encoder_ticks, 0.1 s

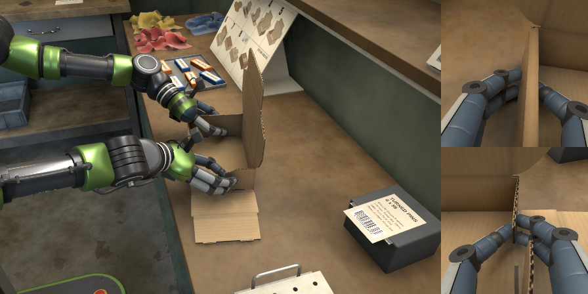R joints -21 -14 89 42 -15 62, 525 -99 30, 84 -19 -51, -18 -98 8, 0, tips 0 -8 145, 12 9 147, -12 6 146. L joints -2 -5 81 67 -51 28, 576 111 24, 80 -13 -58, -15 -99 1, 5, tips 0 23 145, 12 2 146, -12 0 145. Torso joints 756. Base. Camera 343 -656 554, 23 77 -60, 96 -29 0
1806,1884,3063,2520,1874,2752,0,0,-8,145,12,9,147,-12,6,146,2026,1991,2972,2813,1468,2370,5,0,23,145,12,2,146,-12,0,145,756,0,0,2048

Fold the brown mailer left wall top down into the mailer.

1802,1884,3054,2534,1884,2728,0,0,1,140,12,-2,143,-12,-1,143,2024,1986,2949,2886,1501,2258,0,0,16,142,12,7,143,-12,4,143,756,0,0,2048
